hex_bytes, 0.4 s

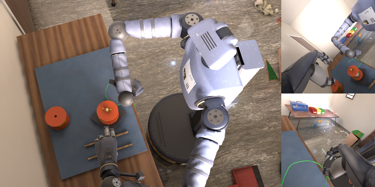R -40 1469 606, -23 95 20, 66 0 75, 33, tips 15 23 124, 24 70 125, 6 71 125, -10 40 66, -21 39 60. L -110 1124 246, -20 87 46, 2 47 -88, 55, tips 15 -12 124, 24 -82 125, 7 -82 125, -10 -40 66, -21 -39 60. Base. Camera 2355, 1 93 36, 100 -1 0

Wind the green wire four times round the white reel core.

76D7C890075F92898BA878008008008008008008008008008008008008008008008008008008008008006BB800800800800800800800800800800800800800800800800800800
